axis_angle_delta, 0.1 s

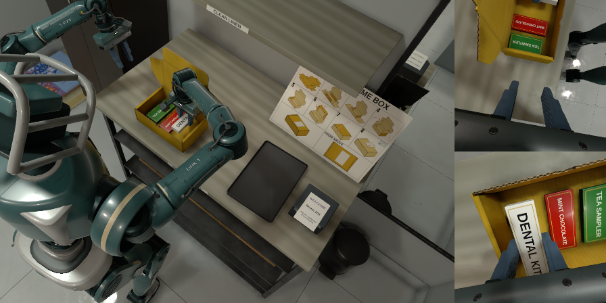R 503 -64 82, 0 -1 -100, 11 99 -1, 35. L 515 196 212, -5 -37 -93, -99 14 -1, 36. Base. Camera -111 -486 1095, 49 19 -85, 50 -86 9

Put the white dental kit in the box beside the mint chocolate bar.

right position: 0.0 0.0 -3.6; rotation: 0.69 -0.61 -0.40 0.4; gripper: 3.3
left position: 0.0 0.0 0.0
base: 0.0 0.0 0.0
